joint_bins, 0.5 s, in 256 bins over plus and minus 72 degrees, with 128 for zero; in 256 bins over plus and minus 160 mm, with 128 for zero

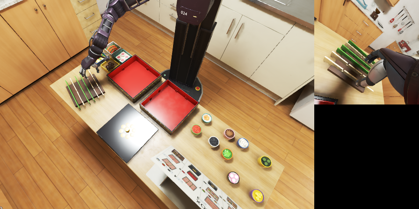R joints 47 54 -49 83 31 -65 58, 585 -377 112, 8 -4 -100, 87 -49 9, 60, tips 13 2 105, 20 74 105, 5 76 105, -8 33 56, -18 32 51. Torso joints 705. Base. Camera 953 211 879, -42 -19 -89, -45 89 2

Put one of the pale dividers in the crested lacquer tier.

124 124 127 122 123 134 130 64 128 141 128 128 117 128 128 114 128 128 128 128 128 128 128 128 128 128 128
